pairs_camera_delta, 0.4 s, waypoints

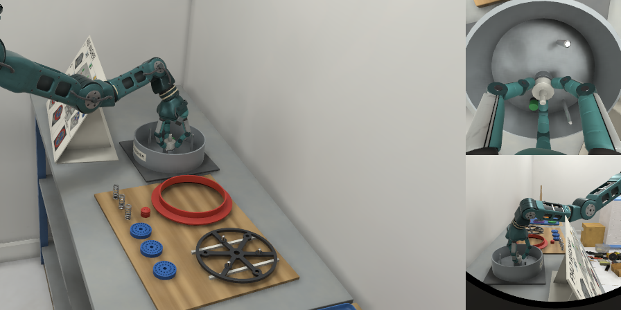R -202 -43 1836, -13 86 49, -97 -21 11, 33, tips 0 -25 152, 21 12 152, -22 13 152. Base. Camera 945, 13 -86 -49

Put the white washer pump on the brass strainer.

position x=+2 y=+0 z=-1 rotation rx=+3.7 ry=-11.6 rz=-3.4 grip=+6 thumb thumb_x=+0 thumb_y=-4 thumb_z=+0 index index_x=+3 index_y=+2 index_z=+0 middle middle_x=-3 middle_y=+2 middle_z=+0 | base forward=+0 left=+0 turn_left=+0.0
